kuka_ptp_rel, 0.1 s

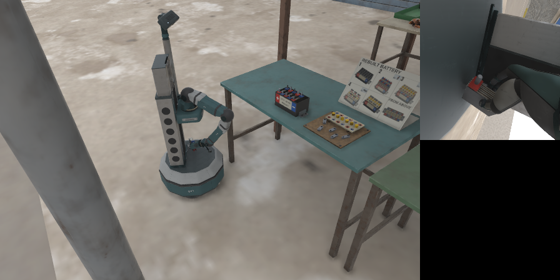R joints 34 98 119 27 106, 34 52 326, -21 84 -50, -96 -27 -6, 22, tips 16 28 124, 21 65 125, 4 65 126. Torso joints 360. Base. Camera 293 -1965 1919, -4 79 -61, 100 -1 -9

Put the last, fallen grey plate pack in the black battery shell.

PTP_REL {A1 0.28, A2 -0.82, A3 0.69, A4 -2.16, A5 0.38}
GRIP(7.3)
SET_torso({t1 5.8})
